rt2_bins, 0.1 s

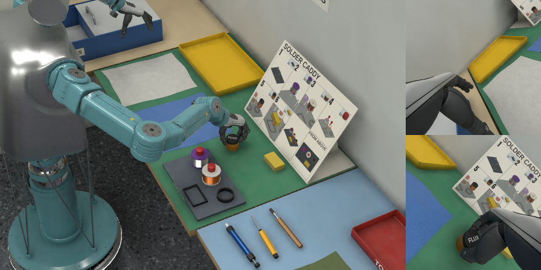R 564 -382 35, 0 1 -100, 100 0 0, 38, tips 15 19 124, 21 72 125, 4 72 125. L 479 224 150, 0 0 -100, -100 0 0, 96, tips 15 12 123, 21 -106 124, 4 -106 125. Base. Camera -249 -1717 1475, 34 66 -67, 88 -47 0

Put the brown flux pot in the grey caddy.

0 128 128 128 128 128 128 195 128 128 128 128 128 128 128 128 128 128 128 128 128 128 128 0 128 128 128 128 128 128 128 128 128 128 128 128
